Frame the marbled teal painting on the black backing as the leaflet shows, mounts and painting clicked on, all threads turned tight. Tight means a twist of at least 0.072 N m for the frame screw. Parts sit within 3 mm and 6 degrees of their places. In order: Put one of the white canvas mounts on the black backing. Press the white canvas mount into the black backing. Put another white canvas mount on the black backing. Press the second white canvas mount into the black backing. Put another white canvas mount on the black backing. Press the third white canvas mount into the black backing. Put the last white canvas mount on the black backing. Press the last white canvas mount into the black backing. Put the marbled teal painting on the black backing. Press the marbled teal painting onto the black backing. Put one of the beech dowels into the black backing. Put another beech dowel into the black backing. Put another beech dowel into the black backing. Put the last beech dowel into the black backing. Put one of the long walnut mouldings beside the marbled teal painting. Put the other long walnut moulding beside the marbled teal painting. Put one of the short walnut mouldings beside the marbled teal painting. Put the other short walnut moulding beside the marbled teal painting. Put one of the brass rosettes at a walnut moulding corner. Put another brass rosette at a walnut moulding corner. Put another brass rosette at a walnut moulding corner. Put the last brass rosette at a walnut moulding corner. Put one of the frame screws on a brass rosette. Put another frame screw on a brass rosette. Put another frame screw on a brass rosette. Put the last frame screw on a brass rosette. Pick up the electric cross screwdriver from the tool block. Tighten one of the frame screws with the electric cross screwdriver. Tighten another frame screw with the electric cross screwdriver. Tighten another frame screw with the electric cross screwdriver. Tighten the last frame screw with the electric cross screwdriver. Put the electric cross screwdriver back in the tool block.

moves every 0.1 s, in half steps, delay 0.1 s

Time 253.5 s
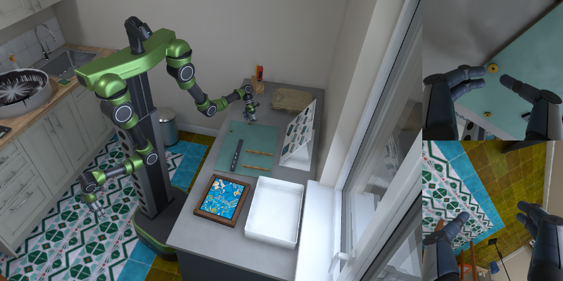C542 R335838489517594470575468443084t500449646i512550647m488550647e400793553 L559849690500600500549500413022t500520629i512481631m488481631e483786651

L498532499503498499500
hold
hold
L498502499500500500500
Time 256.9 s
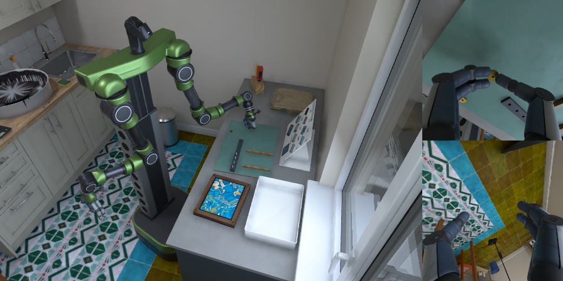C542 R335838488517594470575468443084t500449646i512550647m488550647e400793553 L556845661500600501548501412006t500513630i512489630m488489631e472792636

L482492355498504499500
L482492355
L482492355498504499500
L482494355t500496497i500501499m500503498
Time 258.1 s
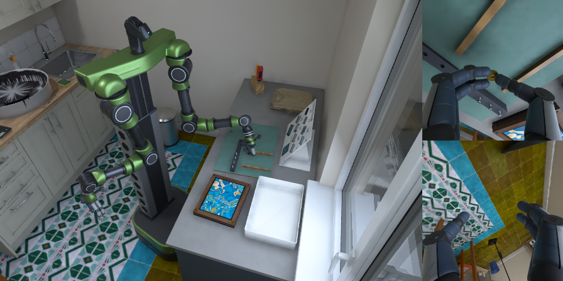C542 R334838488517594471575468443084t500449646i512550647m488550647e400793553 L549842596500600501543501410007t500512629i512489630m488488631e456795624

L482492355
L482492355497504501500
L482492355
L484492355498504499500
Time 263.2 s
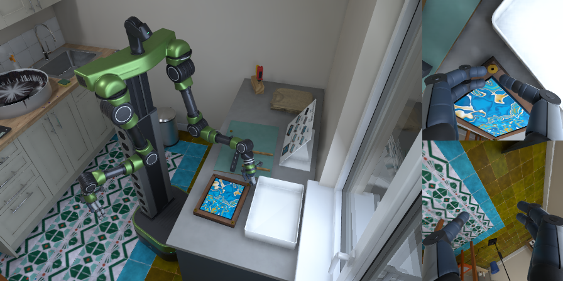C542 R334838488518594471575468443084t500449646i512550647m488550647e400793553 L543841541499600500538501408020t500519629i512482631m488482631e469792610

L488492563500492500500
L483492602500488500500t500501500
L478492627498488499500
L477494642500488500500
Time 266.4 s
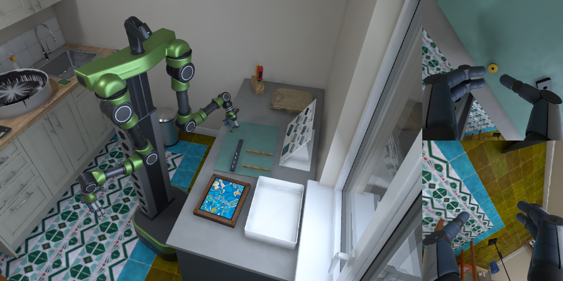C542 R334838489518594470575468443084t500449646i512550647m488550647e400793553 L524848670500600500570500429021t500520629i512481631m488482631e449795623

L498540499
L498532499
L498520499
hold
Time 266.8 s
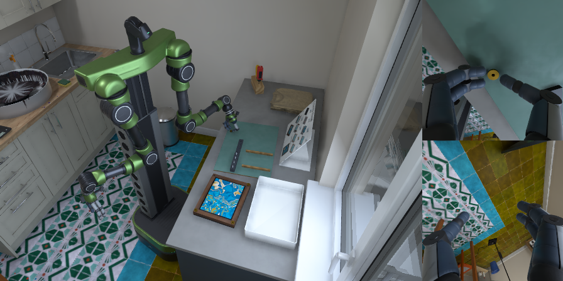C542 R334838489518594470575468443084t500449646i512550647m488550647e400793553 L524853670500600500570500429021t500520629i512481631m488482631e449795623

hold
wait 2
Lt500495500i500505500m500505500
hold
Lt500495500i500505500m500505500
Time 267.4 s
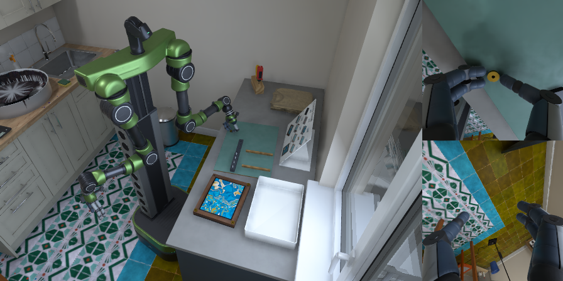C542 R334838489518594470575468443084t500449646i512550647m488550647e400793553 L524854670500600500570500429018t500518629i512483631m488483631e449795623

Lt500495500i500505500m500506500
Lt500495500i500505500m500506500
Lt500495500i500505500m500506500
Lt500499500i500501499m500501499
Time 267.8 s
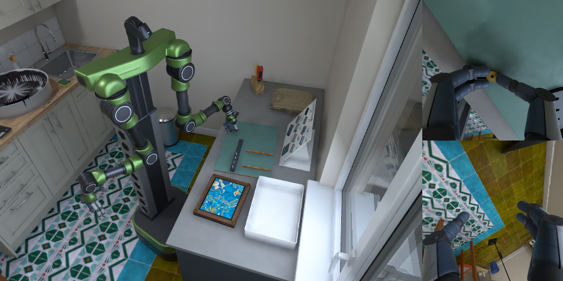C542 R334838488518594470575468443084t500449646i512550647m488550647e400793553 L524854670500600500570500429008t500513629i512488631m488488632e449795623

Lt500498498i500502498m500503497
L500498500
L500488500t500497498i500504498m500504498
L500474500
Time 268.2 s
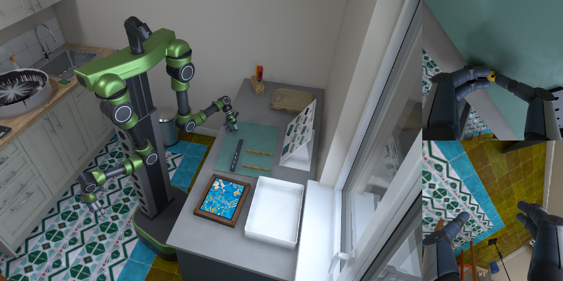C542 R334838489518594470575468443084t500449646i512550647m488550647e400793553 L524854670500600500570500429006t500512629i512488631m488489631e449795623

L498462499
L498464499
hold
hold
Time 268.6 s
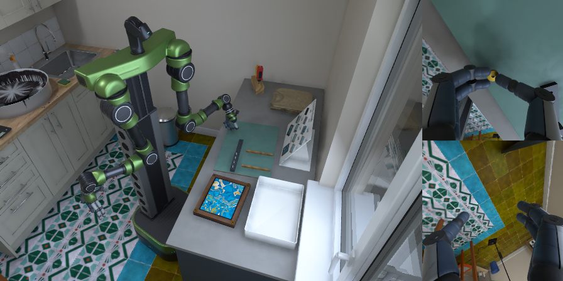C542 R334838488518594470575468443084t500449646i512550647m488550647e400793553 L524849670500600500570500429006t500513629i512489631m488490631e449795623

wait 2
L500498500
hold
L501492485500504500500
L503484455500510500500
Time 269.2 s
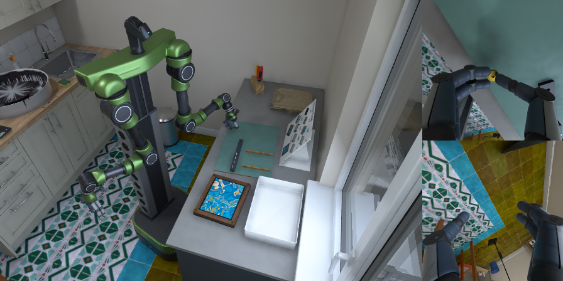C542 R334838489518594470575468443084t500449646i512550647m488550647e400793553 L524848670500600500570500429006t500513629i512489631m488490631e449795623

L506474417500516500500
L508468384500522500500
L507466362500524500500
L508468351500526500500
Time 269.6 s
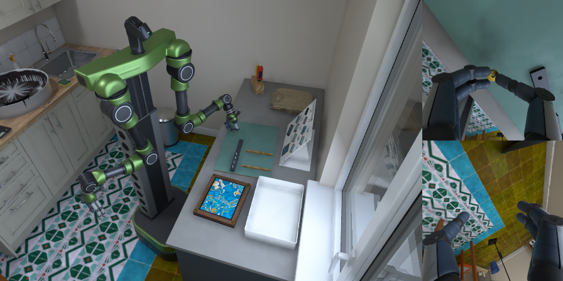C542 R334838489517594470575468443084t500449646i512550647m488550647e400793553 L525844658500600501564501423006t500513629i512489631m488490631e443795620

L508472347498524499500
L508476347498522499500
L509480345497520501500
L507484344497520501500
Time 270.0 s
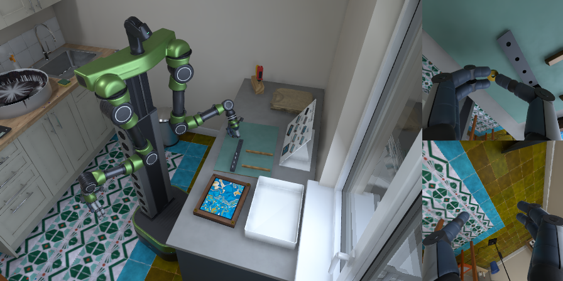C542 R334838488517594471575468443084t500449646i512550647m488550647e400793553 L526840637500600501555501416006t500513629i512489631m488490631e437794619

L503486342498518499500
L499488343498518499500
L490490343496516498500
L480494345496516500500
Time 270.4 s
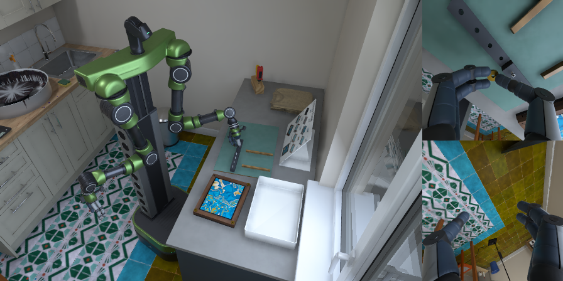C542 R334838488517594471575468443084t500449646i512550647m488550647e400793553 L527838610499600502545502411006t500513629i512489631m488490631e434794625

L465496349496514500500
L450498353497514501500
L433502360498512499500
L415504370498512499500
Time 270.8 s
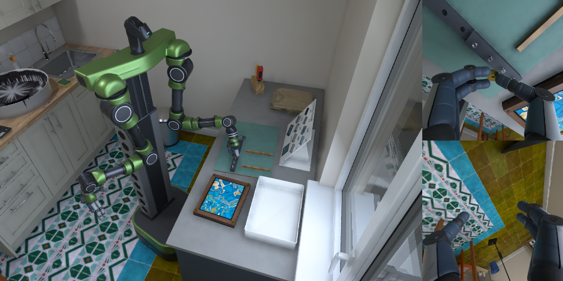C542 R334838488517594471575468443084t500449646i512550647m488550647e400793553 L521837586499600501537502407006t500513629i512489631m488490631e435794631

L399506382498512499500
L387508396496512500500
L385510415496514500500
L393512436497512501500
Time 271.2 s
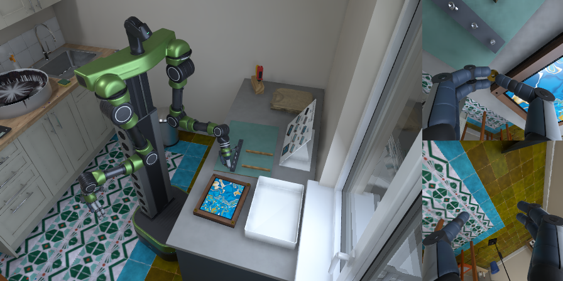C542 R334838488517594471575468443084t500449646i512550647m488550647e400793553 L506838568500600501531501405006t500513629i512489631m488490631e434793639

L418510459497510501500
L450506479t500496498m500502500
hold
hold
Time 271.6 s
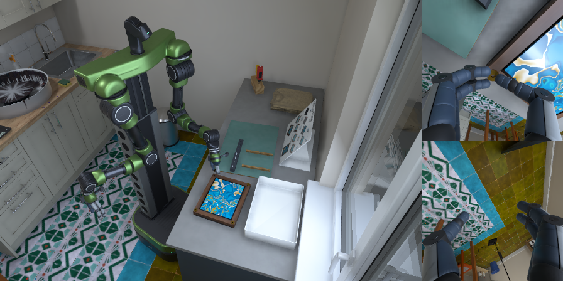C542 R334838488518594471575468443084t500449646i512550647m488550647e400793553 L494840562500600501526501404006t500513629i512489631m488490631e435792644

hold
Li500502499
hold
L497512501
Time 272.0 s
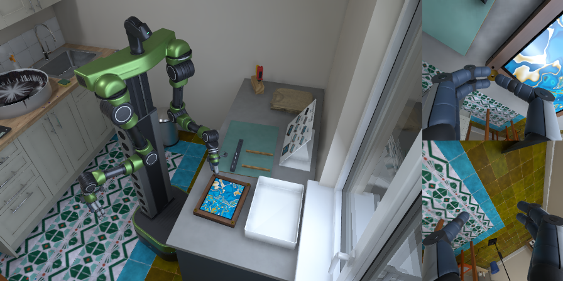C542 R334838488518594471575468443084t500449646i512550647m488550647e400793553 L493840561499600500526500403006t500512629i512489631m488490632e435792644

L496534500
L496546500
L497544501
L499528502
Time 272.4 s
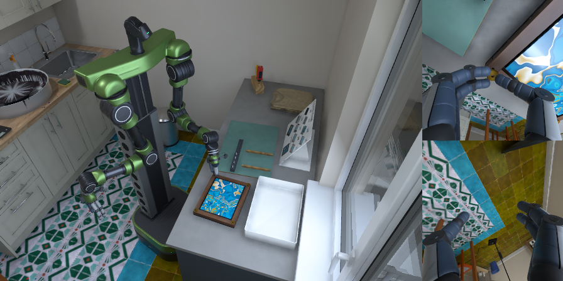C542 R334838488518594471575468443084t500449646i512550647m488550647e400793553 L493845561499600500526500403006t500512629i512488631m488489632e434792645

L499516502
hold
hold
hold
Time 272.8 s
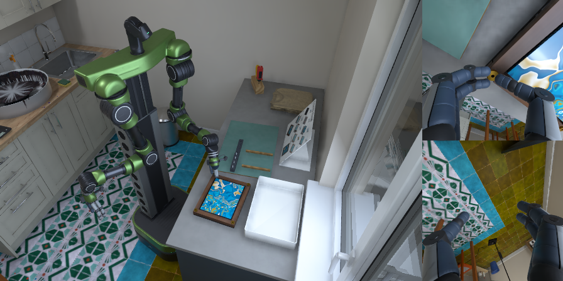C542 R334838488518594471575468443084t500449646i512550647m488550647e400793553 L493847561499600500526500403006t500512629i512488631m488489632e434792645

hold
Lt500498499i500501499m500501499
L500498500501500498500t500499500i500501500m500501500
Lt500502500i500498500m500498500
Lt500503500i500497500m500497500
Lt500505500i500495500m500495500
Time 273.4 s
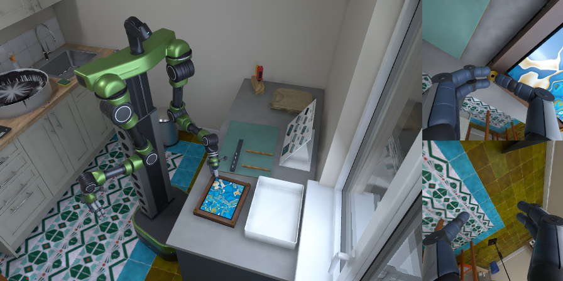C542 R334838488518594471575468443084t500449646i512550647m488550647e400793553 L493847561500600500526500403007t500513629i512488631m488489632e434792645

Lt500505500i500494500m500493499
Lt500504500i500496500
hold
hold
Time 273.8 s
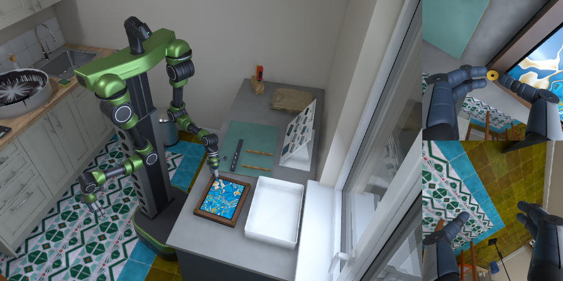C542 R334838488518594471575468443084t500449646i512550647m488550647e400793553 L493847561500600500526500403019t500518629i512482631m488482631e434792645

hold
L499494502
L499486502
L499474502
L500464500
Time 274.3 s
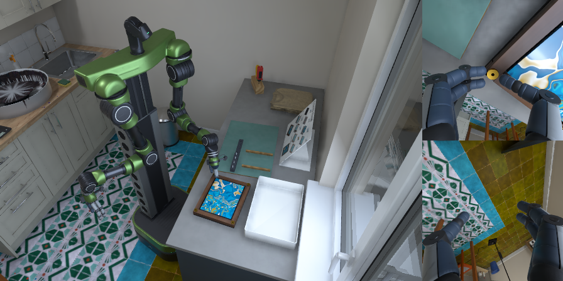C542 R334838488518594471575468443084t500449646i512550647m488550647e400793553 L493846561500600500526500403020t500519629i512482631m488481631e434792645

L500464500
hold
hold
hold
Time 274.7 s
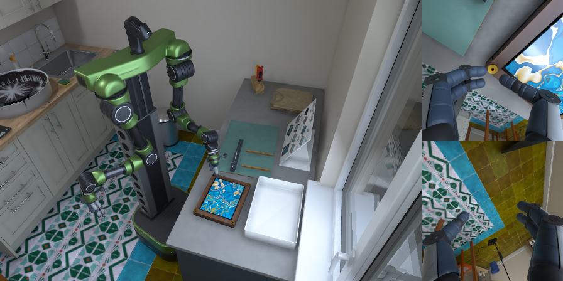C542 R334838488518594471575468443084t500449646i512550647m488550647e400793553 L493841561500600500526500403020t500519629i512482631m488481631e434792645

hold
hold
L520494518499504502500t500499500i500501499m500501499
L545492537501506503500t500497499i500503499m500503499
L573488561503508504500t500499500i500501500m500501500
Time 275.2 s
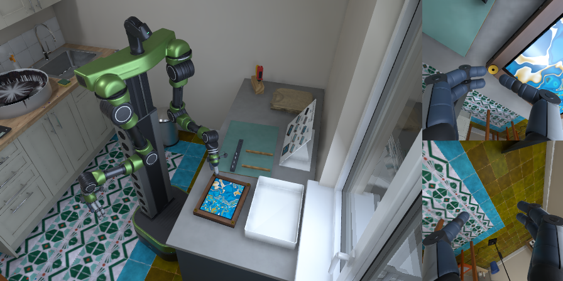C542 R334838488518594471575468443084t500449646i512550647m488550647e400793553 L494841562500600500525500403019t500518629i512482631m488482631e434792645

L590488576503508504500t500498499i500502499m500502499
L598488588503510504500t500500501i500501500m500501500
L599488595501510503500t500498499i500502499m500502499
L592490605500510500500t500499501i500501501m500502501
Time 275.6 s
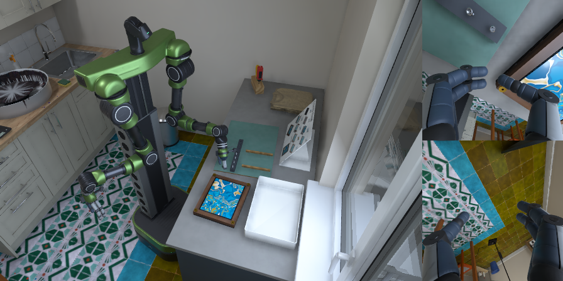C542 R334838488518594471575468443084t500449646i512550647m488550647e400793553 L510839575497600501520502402015t500517629i512485630m488484630e434793635

L584492613499510497500t500499499i500501500m500501500
L574494619497510496500t500501501i500499501m500499501
L566496617497508496500t500500501i500500501m500500501
L556496606499508497500t500500501i500500501m500501500
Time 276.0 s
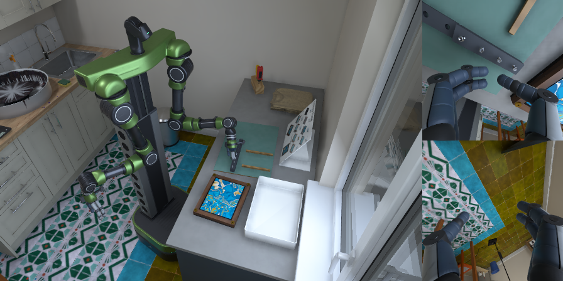C542 R334838488518594471575468443084t500449646i512550647m488550647e400793553 L522838593498600499515500401015t500516629i512485631m488484631e437794627

L545498587i500501500m500501500
L528498557
L514498531501502498500i500500499
hold
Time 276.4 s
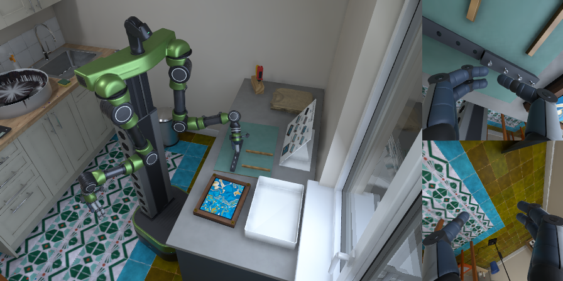C542 R334838488518594471575468443084t500449646i512550647m488550647e400793553 L528838604499600499513499401014t500516630i512485631m488485631e441795625

hold
hold
hold
L499516502503510499500
L499530502503520499500
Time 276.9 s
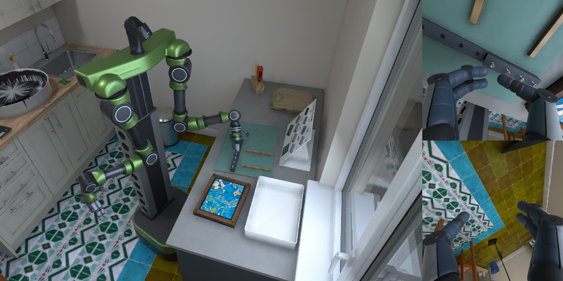C542 R334838488518594471575468443084t500449646i512550647m488550647e400793553 L528838604500600500511500401014t500516630i512485630m488485631e441795625

L498544504503522499500
L499546502500520500500
L499542502500512500500
L499534502
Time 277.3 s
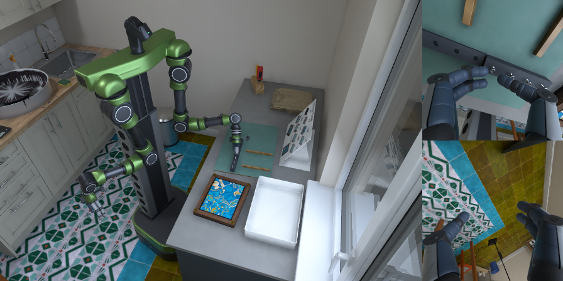C542 R334838488518594471575468443084t500449646i512550647m488550647e400793553 L528844604500600501501501400014t500516630i512485630m488485631e442795625

L499522502
hold
hold
hold
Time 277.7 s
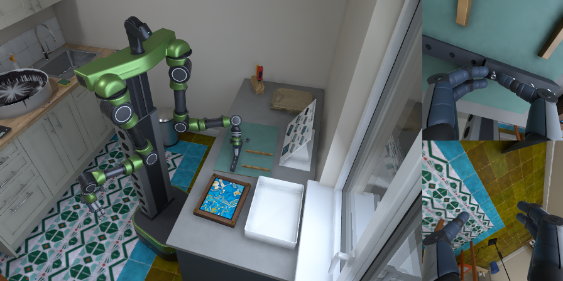C542 R334838488518594471575468443084t500449646i512550647m488550647e400793553 L528848605500600501500501400014t500516630i512485630m488485631e443795625

hold
Lt500496500i500504500m500504500
Lt500495500i500505500m500505500
Lt500495500m500505500
Lt500495500i500505500m500505500
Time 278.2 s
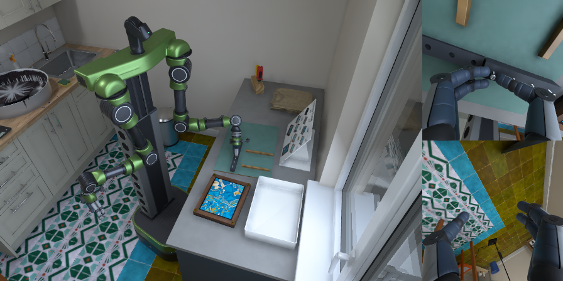C542 R334838488518594471575468443084t500449646i512550647m488550647e400793553 L528848605500600501500501400007t500512630i512488630m488488631e442795625

Lt500495500i500505500m500505500
Lt500500499i500499500m500505500
Lt500499499i500500499m500500499
hold
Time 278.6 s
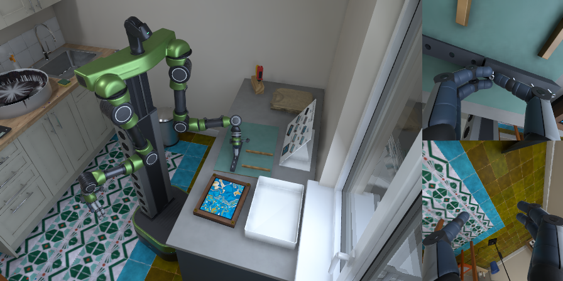C542 R334838488518594471575468443084t500449646i512550647m488550647e400793553 L528848605500600501500501400001t500510630i512490631m488494631e442795625

L499496502
L499482502
L499464502
L500448500
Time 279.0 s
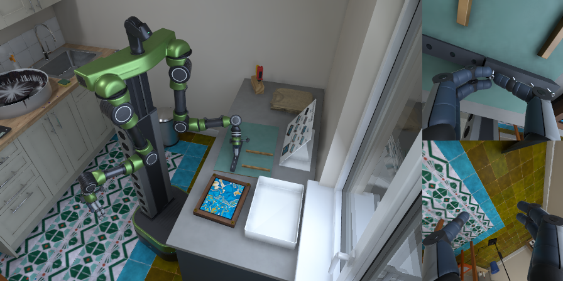C542 R334838488518594471575468443084t500449646i512550647m488550647e400793553 L528847605500600501500501400002t500510630i512490630m488492630e442795625

L498440499i500501500
L498452499
hold
hold
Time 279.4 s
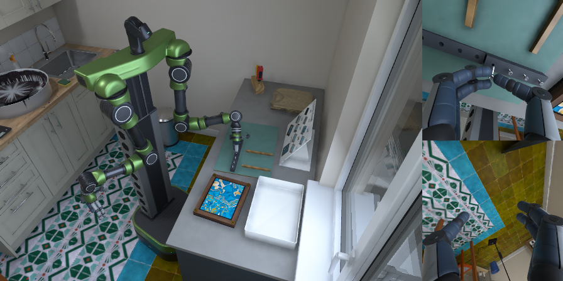C542 R334838488518594471575468443084t500449646i512550647m488550647e400793553 L528838604500600501500501400002t500510630i512490631m488492630e443795625

hold
hold
hold
L497482479
L494466451503500499500
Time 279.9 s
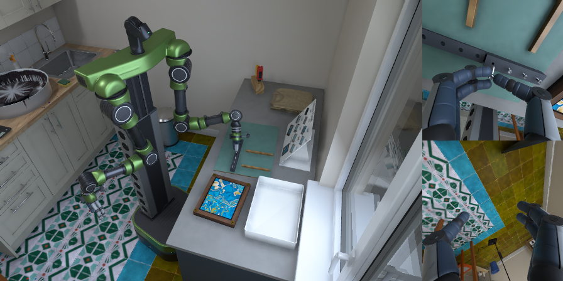C542 R334838488518594471575468443084t500449646i512550647m488550647e400793553 L528837604500600501500501400002t500510630i512490631m488492630e443795625

L493460412
L489466382504500500500
L487476363
L485486354
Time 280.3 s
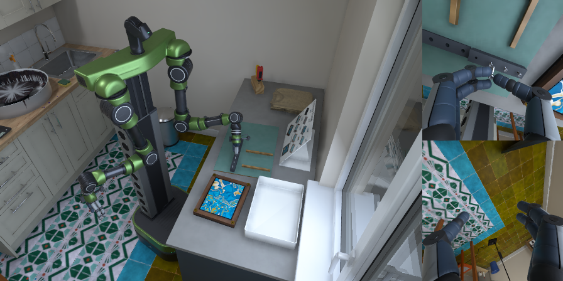C542 R334838488518594471575468443084t500449646i512550647m488550647e400793553 L527832591500600503500503400002t500509630i512490631m488492630e445795626

L484492351502500501500
L483496348
L484498347
L484500347501500498500
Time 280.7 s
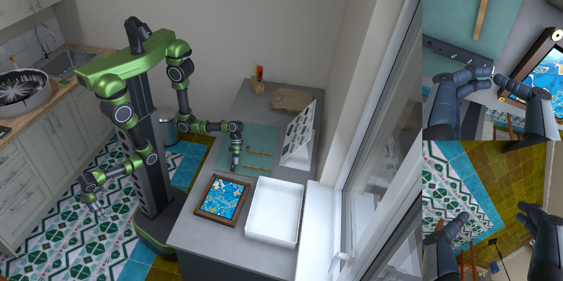C542 R334838488517594471575468443084t500449646i512550647m488550647e400793553 L525831568500600505500505400002t500509630i512490631m488492630e451795624

L485500349
L485500349501500498500
L485500349502500501500
L485498349
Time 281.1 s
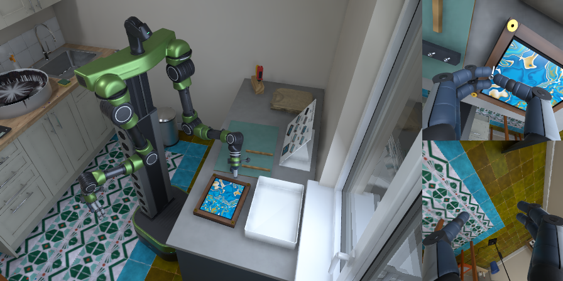C542 R334838488517594471575468443084t500449646i512550647m488550647e400793553 L523831542501600507500507400002t500509630i512490631m488492630e462794614

L485496349502500501500
L485496349
L483496348501500498500
L482496350501500498500
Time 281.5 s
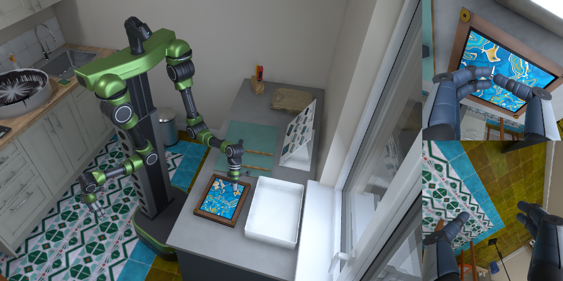C542 R334838488517594471575468443084t500449646i512550647m488550647e400793553 L521831521500600508500508400002t500509630i512490631m488492630e468791603

L484496351
L484498351501500498500
L486502352
L485510358503500499500
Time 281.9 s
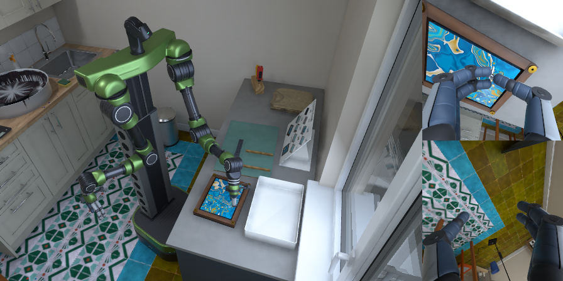C542 R334838488517594471575468443084t500449646i512550647m488550647e400793553 L518831497501600510500510400001t500509630i512490631m488492630e474784586

L488522380
L490530409
L494526446
hold
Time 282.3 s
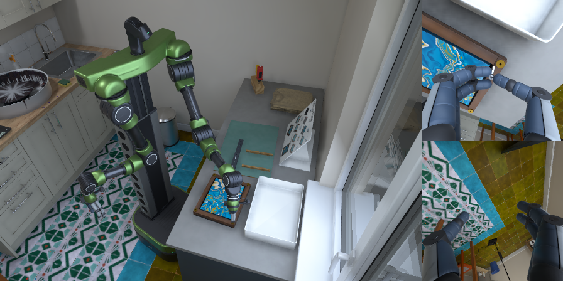C542 R334838488518594471575468443084t500449646i512550647m488550647e400793553 L516836477501599512500512401001t500509630i512490631m488492630e479770566

L501504494498500499500
hold
hold
hold
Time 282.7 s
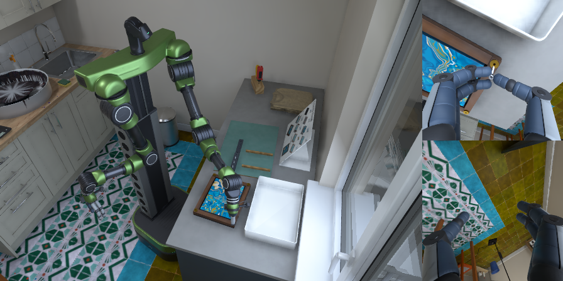C542 R334838488518594471575468443084t500449646i512550647m488550647e400793552 L516836476501599511500511401001t500509630i512490631m488492630e479769565

L499512502
L499526502501500503500
L498530504
L499526502
L499522502
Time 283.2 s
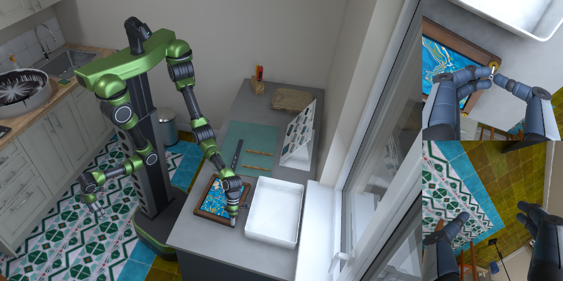C542 R334838488518594471575468443084t500449646i512550647m488550647e400793552 L516840476500599512500512401001t500509630i512490631m488492630e480768564

L499520502
L498520504
L498518504
L498520504
